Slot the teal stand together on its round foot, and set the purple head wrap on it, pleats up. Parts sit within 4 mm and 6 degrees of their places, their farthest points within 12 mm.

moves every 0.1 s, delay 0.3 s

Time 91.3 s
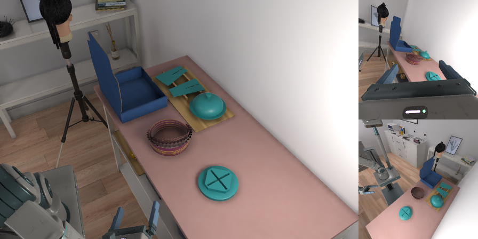C544 R469708376513509599590457493110e416629335

hold
R500498500
R500492500e500492500
R500485500e500485499
R500479500e500479500
R500475500e499476503
R500475500e499476503
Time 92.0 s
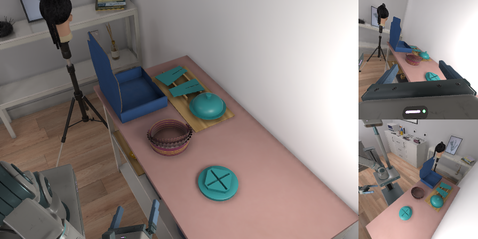C544 R469705376513509599590457492110e416628335

R500477500e499478501
R500479500e500480500
R500481500e500481499
R500481500e500481500
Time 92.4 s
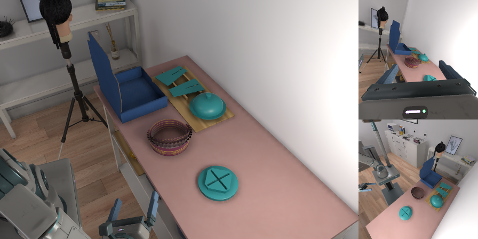C544 R469694376513509599590457493110e415618336

R500481500e500481500
R500481500e500481500
R500482500e500481499
R500484500e502482497
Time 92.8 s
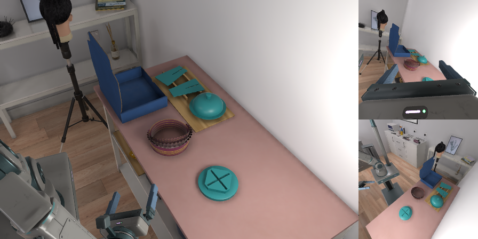C544 R469685375513509599590457492110e415609336

R500489500e503486495
hold
hold
hold
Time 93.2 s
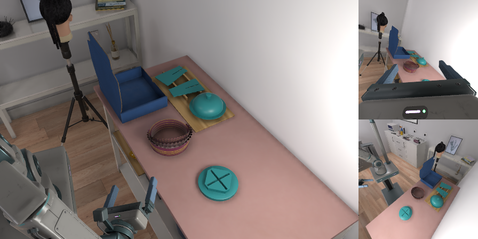C544 R469678376513509599590457493110e415601336

hold
hold
B499500501
B494500508
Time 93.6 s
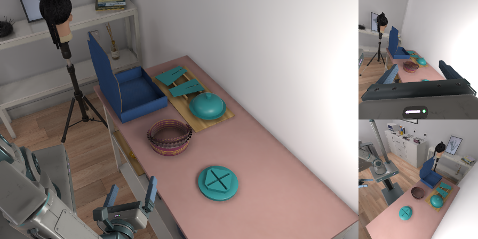C544 R469678376513509599590457493110e416599335

B486500520
R498499500 B477499533
R498499501 B468499545
B461498553
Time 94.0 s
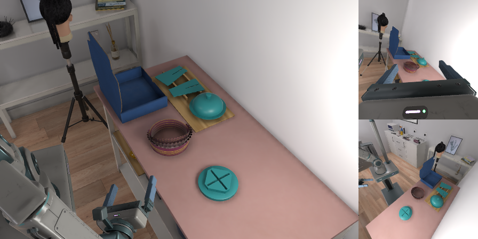C544 R468678376511509599590457494110e415599335

B455497561
B450497568
B447496572
B445496575
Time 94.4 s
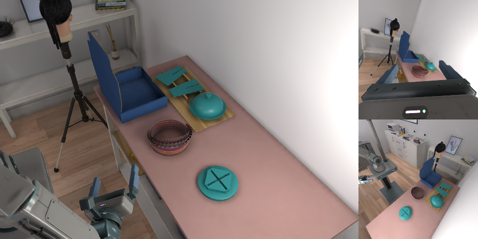C544 R453678384497509600590457507110e408599336

R500500500 B444496576
B445496574
B447496572
B451497566
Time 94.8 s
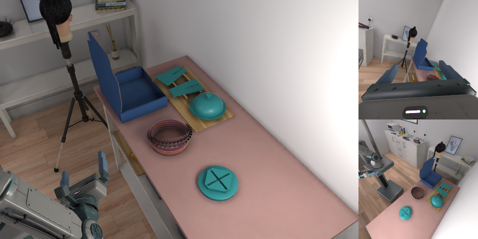C544 R428678392475509596586457527110e396599335

B456497558
B462498551
B469498541
B477499530
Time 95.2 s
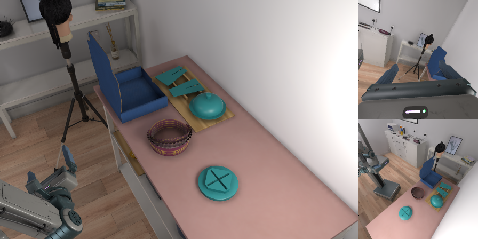C544 R403678393455509589578456544110e384599331

B486499518
R501500500 B495499508
R502500500 B504499508
B512499517
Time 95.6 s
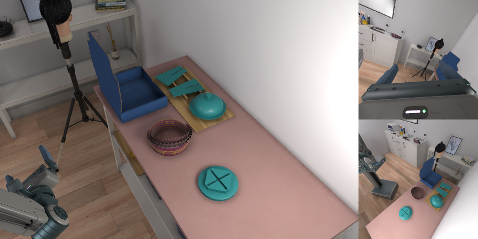C544 R390678392445509583573456553110e377599327

R500500502 B520500532
B528501547
B536502558
R500501502 B542502564
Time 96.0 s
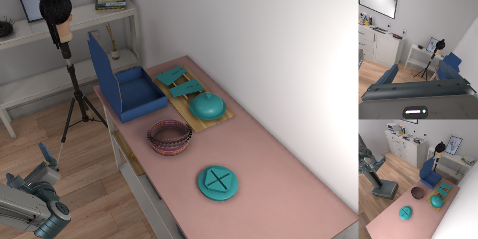C544 R390677396443509581571457555110e378599329

B546503570
B550504577
B553504581
R499500501 B554505580
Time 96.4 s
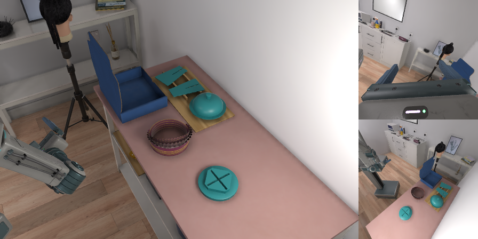C544 R385678422430509571561457566110e383599352

B554505579
B552505576
B549504570
B545504563
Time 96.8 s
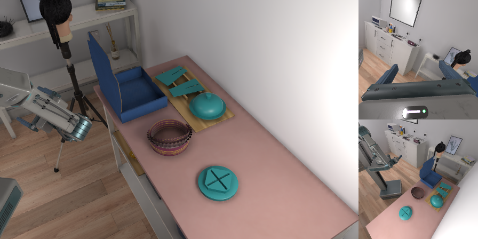C544 R370678457415509552544457579110e386599388

B540503555
B533503545
B525502534
R501499498 B517502522
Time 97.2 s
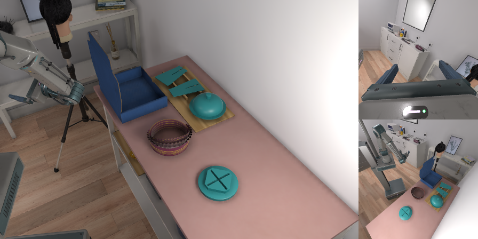C544 R350678485406509533526457586110e380599422

B509501510
R502500499 B504501501
B504501494
B508501486
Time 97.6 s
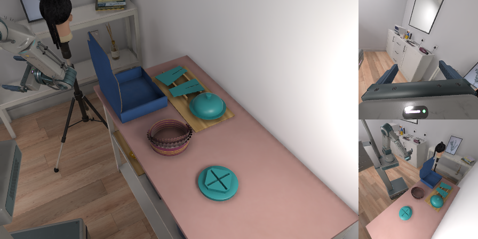C544 R340678497403509524518457588110e374599439

B513501477
R500500501 B517501467
B522500458
B526500449
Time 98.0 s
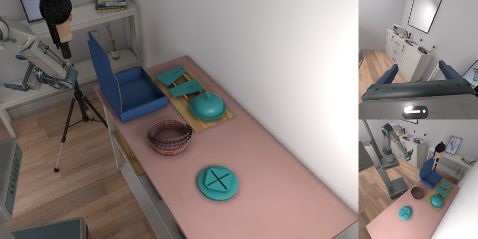C544 R342678499404509526520457588110e374599441

B529499441
B532499433
R501500499 B535498427
R501500500 B538497423
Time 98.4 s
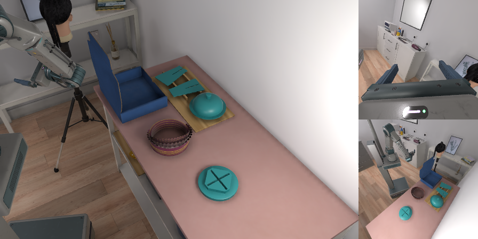C544 R351678507407509537530457585110e376599445

B541497419
B543496417
B545496414
B546495412
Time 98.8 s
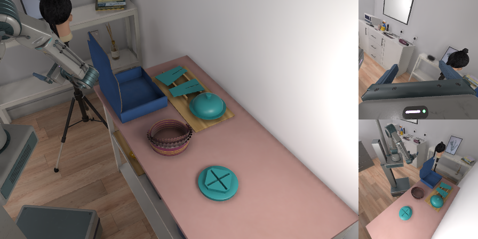C544 R369678515417509555546457577110e381599449

B546495413
B546495414
B547495416
B546495418
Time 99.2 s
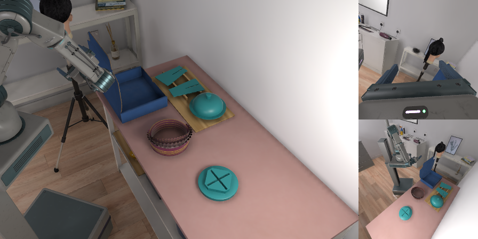C544 R393678520433509574564457564110e389599453

B545495421
B543495425
B541496429
B539496434
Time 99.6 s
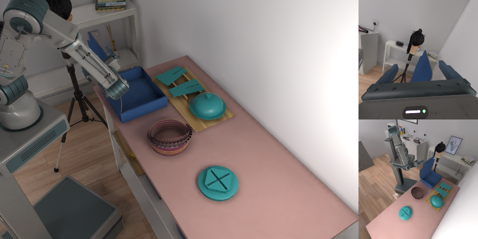C544 R419678520454509588578457545110e397599456

B537496439
B534497443
R500500500 B530497450
B526497456
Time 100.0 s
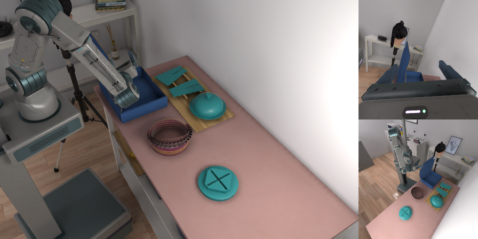C544 R441678514475509596586457527110e406599456

B522498463
B518498472
B514498478
B510498483
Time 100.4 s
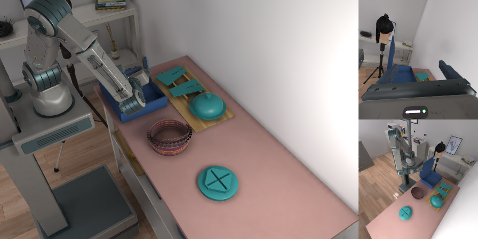C544 R455678507490509599589457513110e412599456

R499500501 B506498491
hold
hold
hold
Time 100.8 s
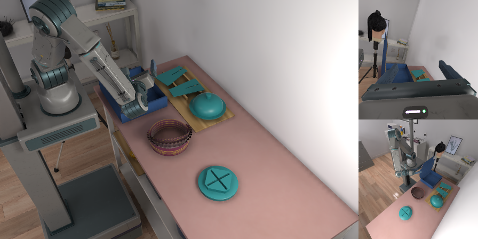C544 R461678503497509600590457507110e415599455

hold
hold
hold
hold
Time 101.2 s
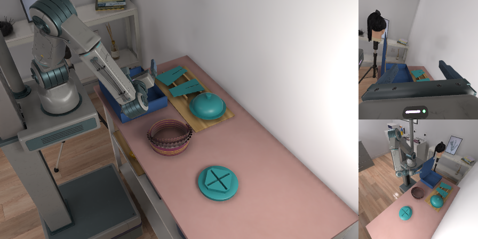C544 R461678504497509600590457507110e416599455

hold
hold
R502503508499501501500 B500500500
R505508518498502502500
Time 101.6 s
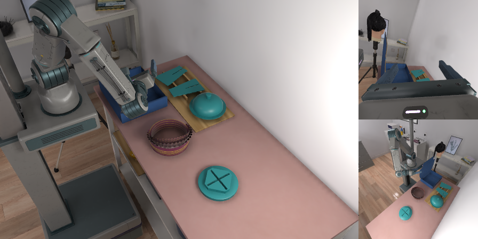C544 R461678504497509600590457507110e415599455

R510516529495505504500
R514522537492508507500
R515525542490510509500
R515526544489511510500
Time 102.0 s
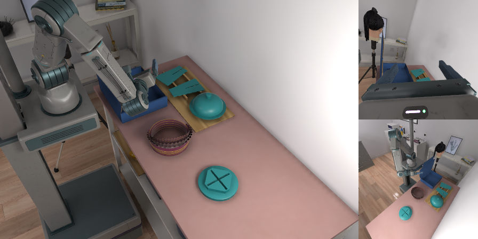C544 R463680509499511599591459505110e416599456

R515526543488511510500
R515527542488511511500
R515527542488511510500
R515527542488511510500
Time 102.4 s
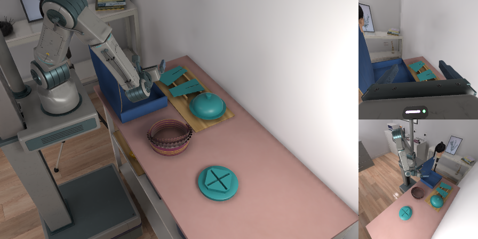C544 R469691527511527596596472497110e422598464

R514526542488511510500
R513526541488511510500
R513527540487511509500
R513527540487511509490
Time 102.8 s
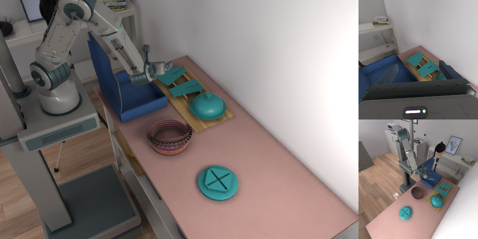C544 R475703545520546587598485486110e428598474

R512527540488511510500
R512526540488510509500
R510526539487510509500
R509527538487511509500
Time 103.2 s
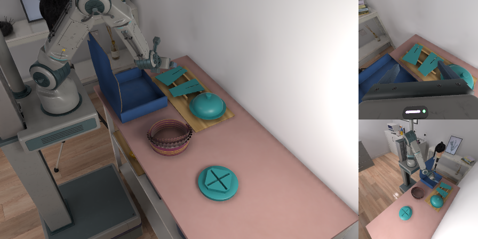C544 R481715563524564573596496472100e436600486

R509526538487511509500
R509526537487510509500
R509526536487510509500
R509526536487510508500
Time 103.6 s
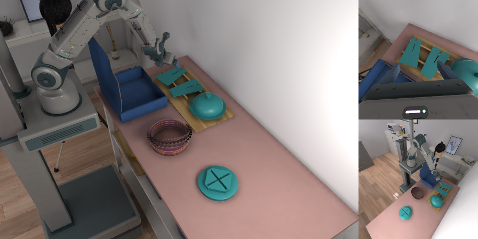C544 R485727580524580555590502457100e443606505

R508526536487510508500
R508526535488510508500e509534542
R508524531489510507500e506535540
R506522528489509506500e505535534
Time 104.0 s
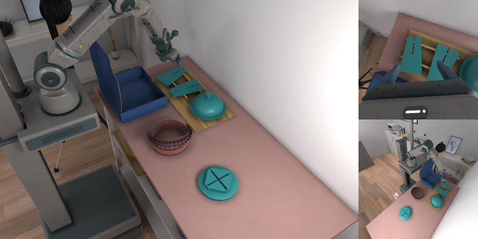C544 R490740598518593532581504442100e451620527

R504519522491507505500
R504517517493506504500
R502515509496504502500e505523510
R501513503498501501500e506516502
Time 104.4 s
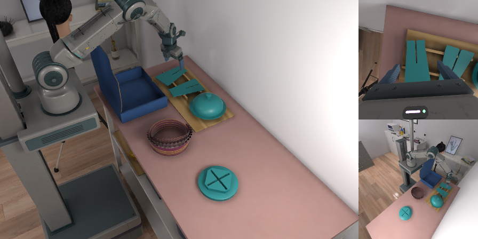C544 R492749609513598516573502432100e453632539

R501507498e504508499
R500502499
hold
hold
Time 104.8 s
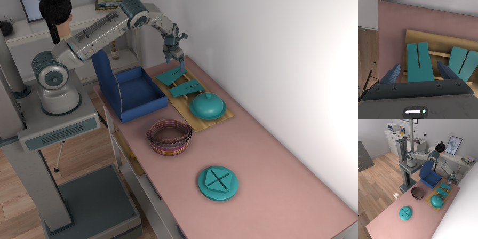C544 R493755613510599509570500429100e455643545

R500508499
R499516498
R498519498500499500500
R499519499
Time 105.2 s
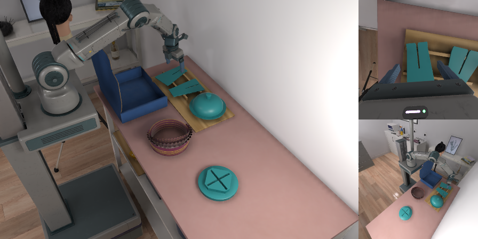C544 R493756612510599510570500429100e456643545

R500518499
R500516500500500500460
R500509500500500500460
R500503500500500500460
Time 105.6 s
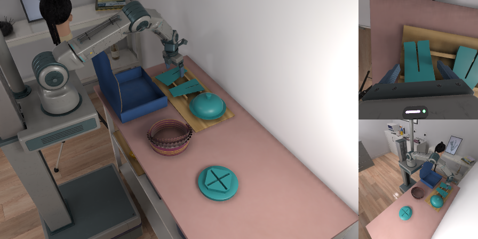C544 R492764612510599510571500430100e457648546

R500502499500500500490
R500502499500500500490
R500502499500500500490
hold
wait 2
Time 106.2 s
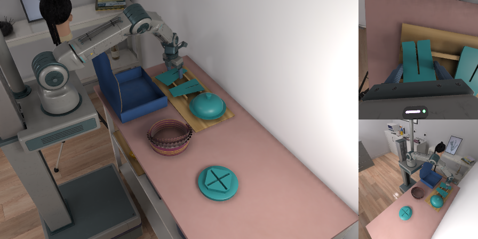C544 R492767612510599510571500430081e457651547

R500493500501500500500
R500481500503500499500
R502465498506500498500
R504456494509500497500
R508458482513500495500
R513464469516500494500
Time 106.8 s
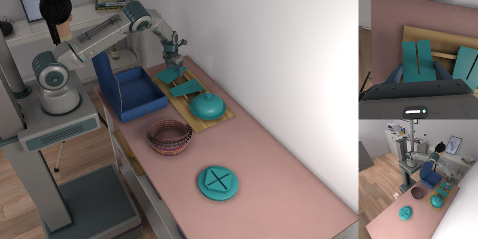C544 R492762612511599513571501430081e457647545

R516470460518501494500
R517474456517501493500
R517477455516502492500
R518479454516503492500
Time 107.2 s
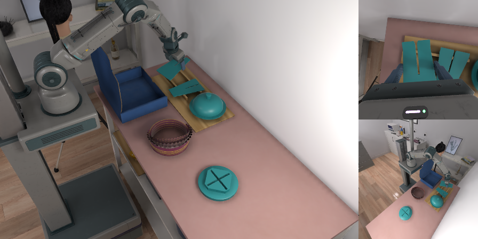C544 R498743600520591536571512431081e456626525

R519481452515504492500e498488455
R519481451514504492500e499492454
R518482451513504492500e498495456
R518483451512505491500e497497457
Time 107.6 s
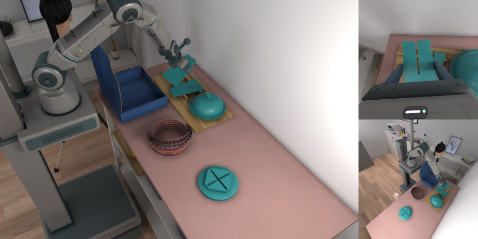C544 R504735582530579553570519432081e454619511

R518484450511505491500e496500459
R517485449510505491500e495502461
R516487448510505492500
R516488447509506491500
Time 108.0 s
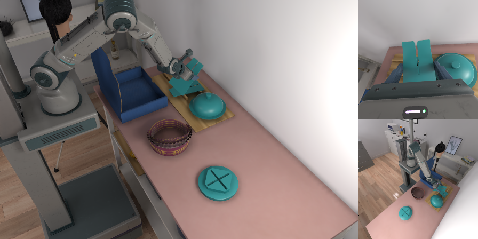C544 R513726558545560565568524431081e452616487

R516489447508506491500
R515490447507505491500
R514491446506505491500
R514492446505505491500
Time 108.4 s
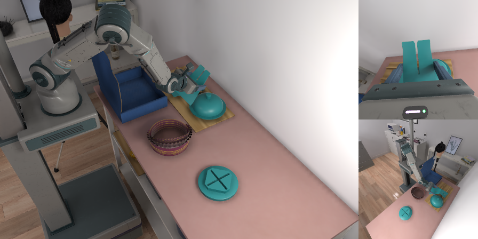C544 R519721538557546568566525429081e450617474

R513493446504505491500e493513468
R512495445504505491500
R512496444504505491500
R511497445504505491500
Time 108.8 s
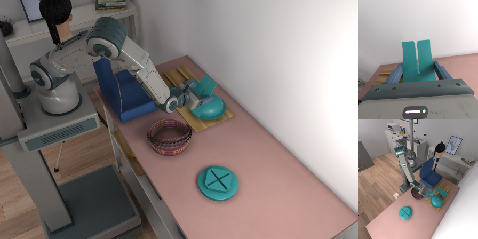C544 R526717515567532567563522426081e447620461

R510498446503505491500
R510499445502504491500
R510500445502504491500
R509501445502504490500
